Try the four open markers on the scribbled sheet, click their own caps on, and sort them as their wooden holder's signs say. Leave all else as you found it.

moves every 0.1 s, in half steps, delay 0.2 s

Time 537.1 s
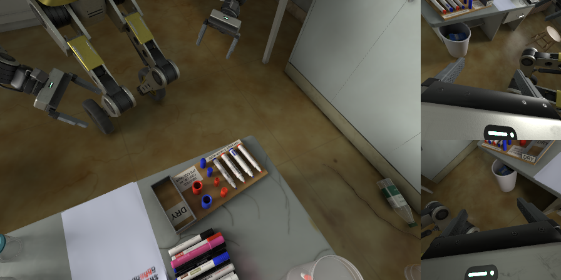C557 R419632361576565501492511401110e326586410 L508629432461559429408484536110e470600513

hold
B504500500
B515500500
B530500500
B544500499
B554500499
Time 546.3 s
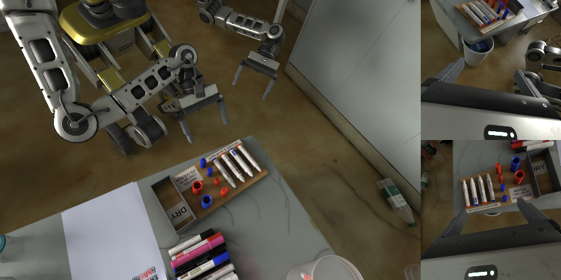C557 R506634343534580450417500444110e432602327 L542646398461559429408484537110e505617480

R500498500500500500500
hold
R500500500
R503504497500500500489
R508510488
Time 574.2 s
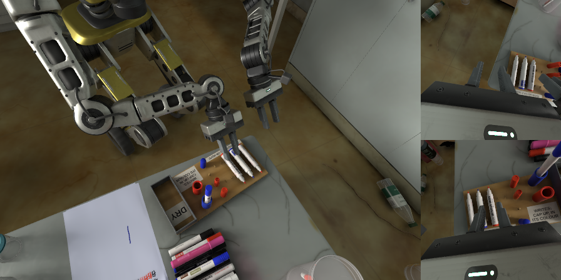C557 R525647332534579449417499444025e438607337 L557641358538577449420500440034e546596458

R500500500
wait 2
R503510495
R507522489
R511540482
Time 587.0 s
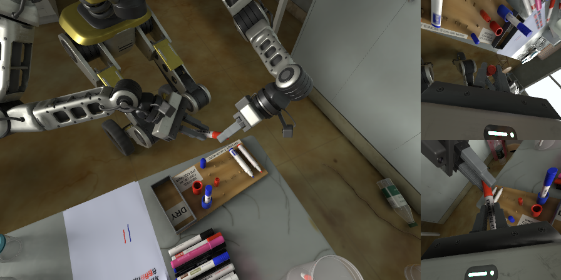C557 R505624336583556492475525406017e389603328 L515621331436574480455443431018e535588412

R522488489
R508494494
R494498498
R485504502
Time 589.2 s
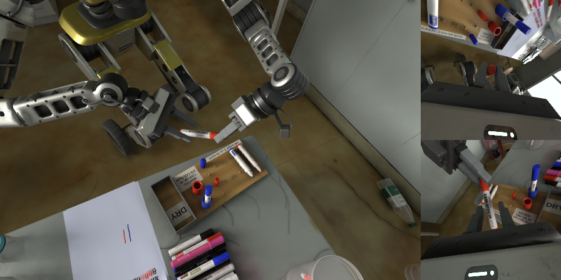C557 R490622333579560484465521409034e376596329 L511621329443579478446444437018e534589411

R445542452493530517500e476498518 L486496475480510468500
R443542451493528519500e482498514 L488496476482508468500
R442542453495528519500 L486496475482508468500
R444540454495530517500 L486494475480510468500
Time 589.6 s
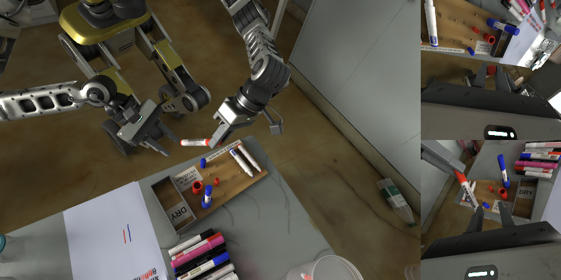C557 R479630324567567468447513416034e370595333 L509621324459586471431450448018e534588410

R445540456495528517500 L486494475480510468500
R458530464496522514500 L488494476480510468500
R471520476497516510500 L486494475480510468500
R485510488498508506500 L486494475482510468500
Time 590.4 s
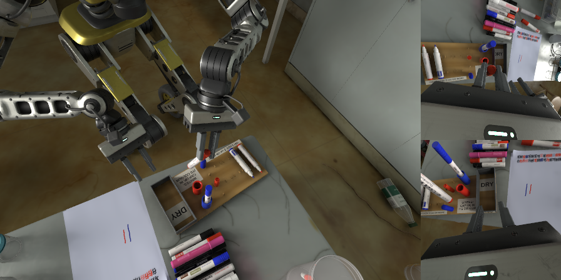C557 R465640312545574451427500432034e368595335 L502618313497585447406480472018e532586407

L486498475482510468500
L490512483488508476500
L494524490493504488500
L497520497
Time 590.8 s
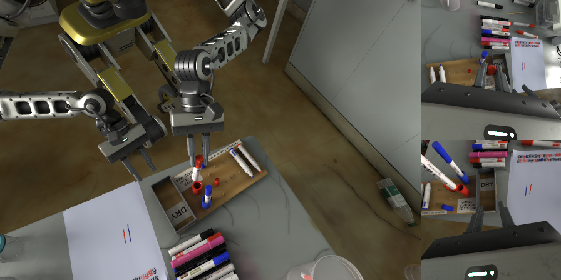C557 R465640312545574451427500432034e368595335 L500617308511577438402497479018e529586404

L500508500499500498500
hold
L500500500500500500500
hold
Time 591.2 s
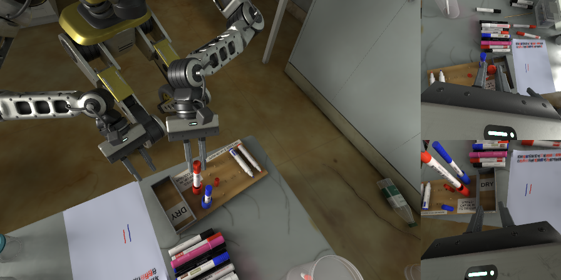C557 R465640312545574451427500432034e368595335 L499620308513575436402500480018e529587405

L500500500
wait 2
L501510502
L503522503
L503532503
L502538501
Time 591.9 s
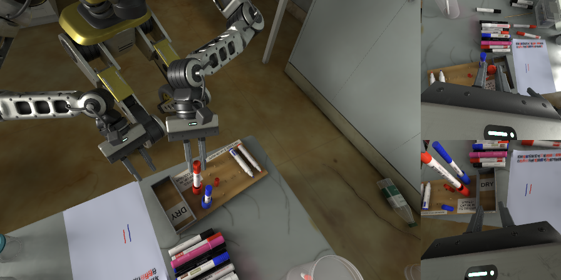C557 R465640312545574451427500432034e368595335 L499622308513575436402500480018e529588405

L500540500
L500540500
L500532500
L500524500
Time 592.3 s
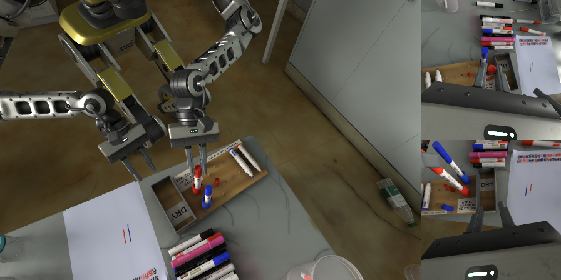C557 R465640312545574451427500432034e368595335 L500630308513575436402500480018e527591407

hold
L500504500
hold
hold
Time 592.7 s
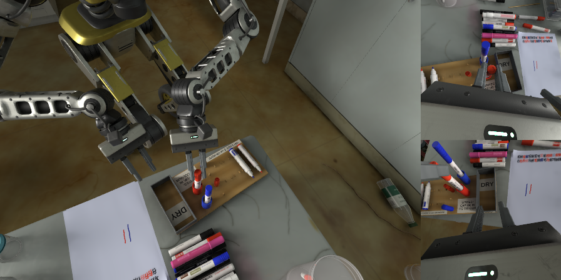C557 R465640312545574451427500432034e368595335 L499634308513575436402500480018e527592407

L500502500500500500516
hold
hold
hold
L499492504
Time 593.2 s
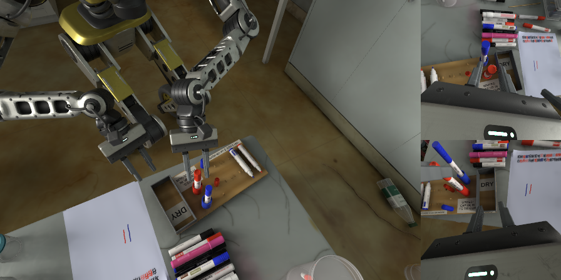C557 R465640312545574451427500432034e368595335 L499634308513575436402500480034e527592407

L496478514e506502508
R508502502500502500500 L506464533500498500500
R521504506 L522458556500494500500
R544508508501506502500 L548470567500490500500
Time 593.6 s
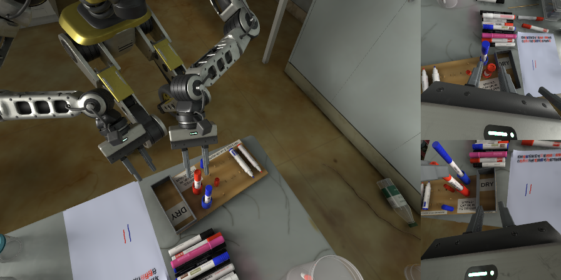C557 R466641312545575451426500433034e369596335 L500629313513575436402500479034e529592409

R569514514503512503500 L571496567502486501500
R588516520505514503500 L588518567502482501500
R595516524505512503500e618568532 L592524566502482501500
R598514527503510503500 L590524566502482501500
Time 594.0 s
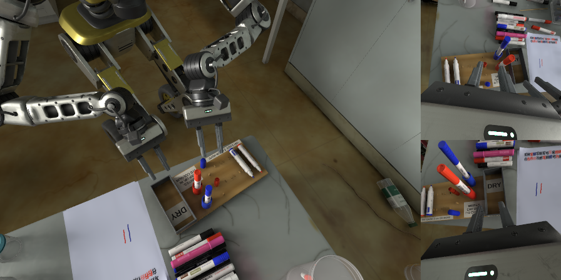C557 R481643315539577449421500439034e385609339 L516628328520576438405500469034e539593422

R599512533502510501500 L590522566500482500500
R596508536502506501497 L592522566500482500500e525500577
R595506540502504501500 L592524566502482501500
R594504544500502500496 L590524566502482501500
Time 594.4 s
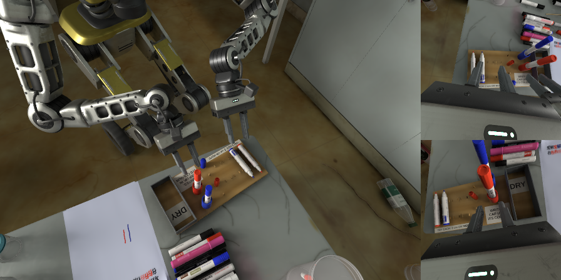C557 R499646321535578448418500443033e409617345 L532633340527576441409499458034e546593439

R593504546 L590524566500482500500
R591502545 L588522565500482500500
R590502543 L588522565502482499500
R575502537501498498497 L574518555502486499500
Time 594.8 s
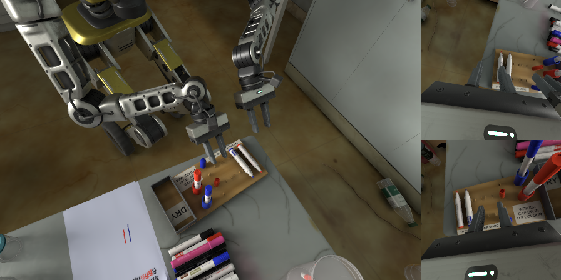C557 R519646331534578448417499444029e430617351 L552638354534576445416499446034e550590454

R553502527 L554514539500490500500
R529500516 L532508521500494500500
R511500505502500501500 L512504509
hold
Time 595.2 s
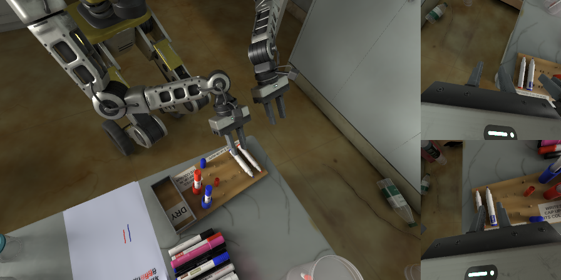C557 R531647337535578448417500444026e441614355 L564641363539577449420500440034e551588462

hold
hold
R500500500
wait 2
R503510495
R507522489
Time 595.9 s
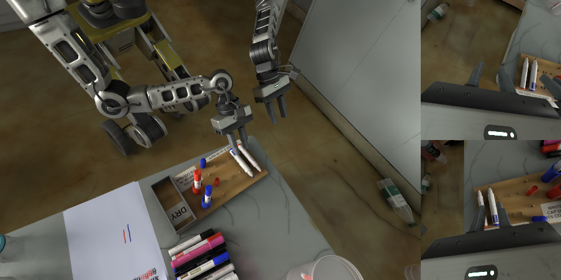C557 R532647337535578449417500444026e442614355 L564641363539577449420500440034e551588462

R511540482498502499500
R514552477
R513552481
R510542486
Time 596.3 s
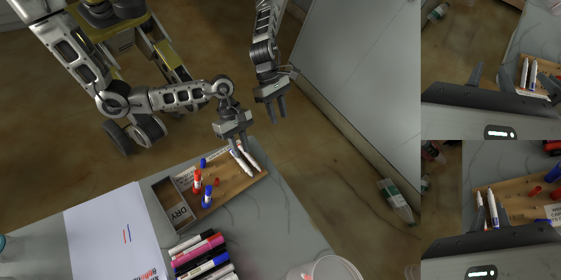C557 R533653334534578448417500444026e443613355 L564641363539577449420500440034e551588462

R506530491
R503520495
hold
hold
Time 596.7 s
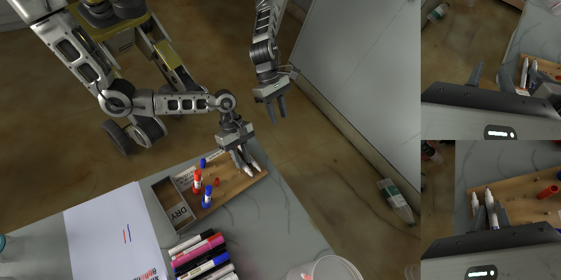C557 R535661331535578448417500444026e445612355 L564641363539577449420500440034e551588462

R500500500500500500475
hold
hold
hold
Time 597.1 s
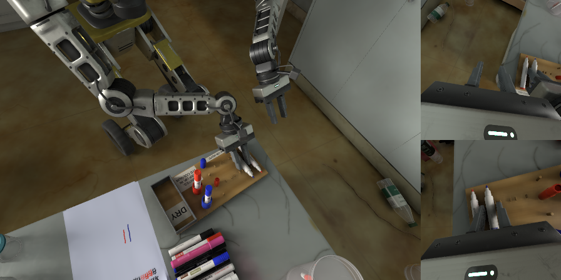C557 R535662331535578448417500444017e445612355 L564641363539577449420500440034e551588462

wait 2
R497486505
R490470514
R477446525
R463430531502500501500
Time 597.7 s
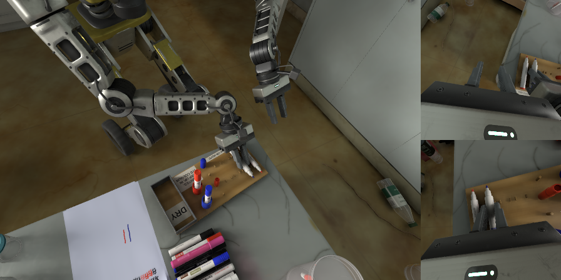C557 R535659332535578448417500444017e444613355 L564641363539577449420500440034e551588462

R439436521505502503500
R414454504509504506500
R399472489511506507500
R393482482511508505500
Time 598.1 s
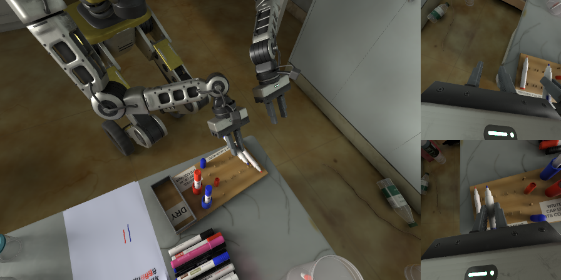C557 R525647336534580450417500445017e434616353 L564641363539577449420500440034e551588462

R392488477512508508500
R392488477512506508500 L499500498
R394490469514506508500e419502484 L486500492500502500500
R396492462514508508500 L465502484500506500500
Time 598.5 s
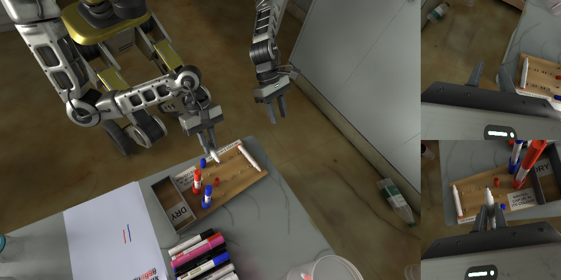C557 R503643333528585455414502449017e417618349 L564641363539577449420500440034e551588462

R404494449516510509500 L436504470502514501500
R413496437518508509500 L413506460502518501500
R422498427520508512500e452478471 L400508455502520501500
R428498423522510512500e464478472 L397508454501522502500
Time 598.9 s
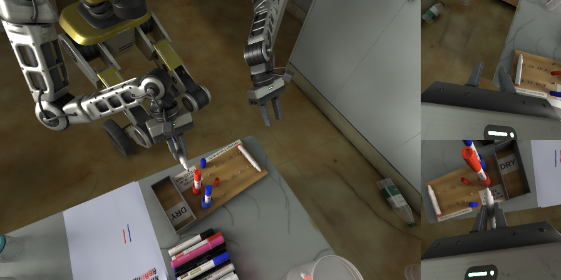C557 R482641324521591464411503454017e401616344 L554641358535577447416500445034e550591456

R431500419522512512500e468478471 L395508453501522502500
R431500417520510512500e471476467 L397508452502522501500
R431500419520510510500e476474467 L397508452502522501500
R431500419520510510500e472464457 L397506454502522501500
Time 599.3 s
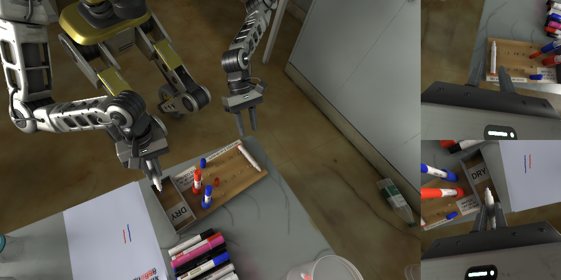C557 R466641307512597478408502461017e394611338 L532643348526578443409500459034e545596445

R433502420520510510500e470452449 L398506454502520501500
R436510423518510511500e471446447 L404506458502520501500
R447536436516508509500e482464466 L426506468501516502500
R461562454511504505500 L452504479499510502500
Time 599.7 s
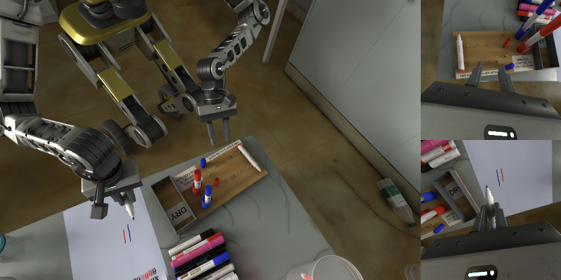C557 R452641290504600492405501467017e388602328 L510644338517579441404501474034e537600431

R480562476505502503500 L476502489
R493546494 L492500498500502500500
R500524500
hold
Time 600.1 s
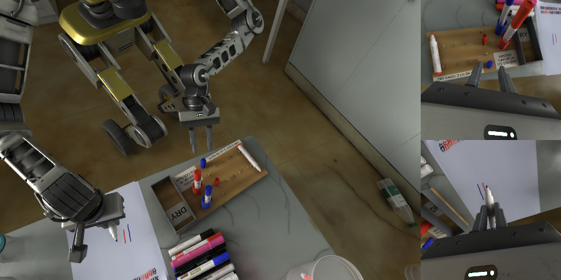C557 R445652282500600500404499471017e388601327 L501645334512579440402500480034e535600427

L500500500
hold
hold
R504510501 L502516494
R506522500502498499500 L504532486
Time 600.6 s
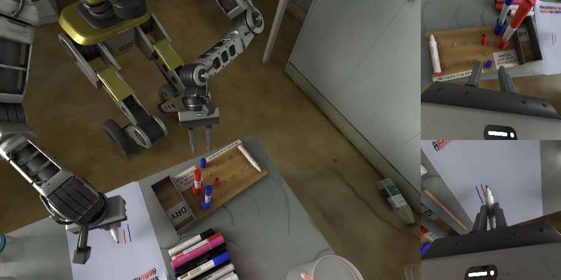C557 R445654282499600499404499470017e388601327 L501645335512579440402500480034e535600427

R504522499 L506550479
R501514498 L505556472
R500508500 L504548476
R499504502 L502530484500500500466
